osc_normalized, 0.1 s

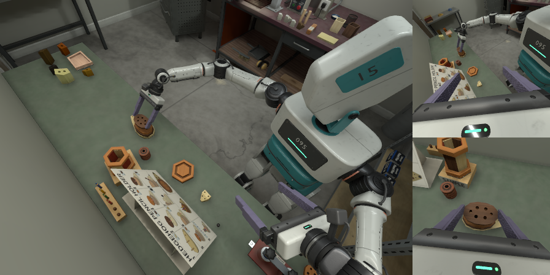R 595 -573 945, 62 16 -77, 25 -97 0, 99. L 435 80 1266, -11 -79 -60, -97 21 -10, 128. Base. Camera 678 119 1789, -33 -43 -84, -86 51 7

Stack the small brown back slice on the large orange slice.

[0.000, -0.001, -0.008, 0.001, -0.006, -0.001, -0.39, 0.000, 0.000, 0.000, 0.000, 0.000, 0.000, -1.00, 0.000, 0.000, 0.000]
